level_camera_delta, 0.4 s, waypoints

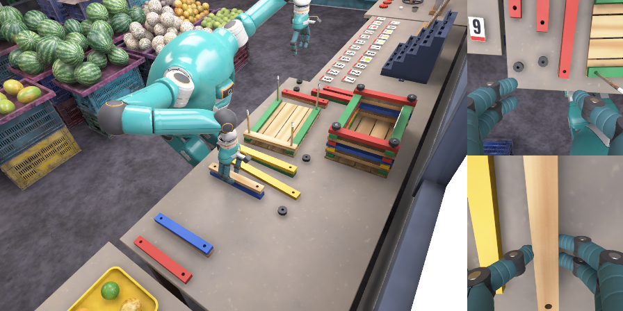R -79 741 671, -1 100 0, -58 0 -82, 22, tips 0 -19 145, 12 20 146, -12 20 146. L 228 565 1224, 0 100 0, -58 0 -81, 61, tips 0 40 145, 12 -39 147, -12 -39 147. Base. Camera 1585, -7 69 72, 99 10 0

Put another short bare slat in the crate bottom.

R563399591500499500485t500519492i500483494m500484494 L500500500500500500501t500500500i500499500m500499500
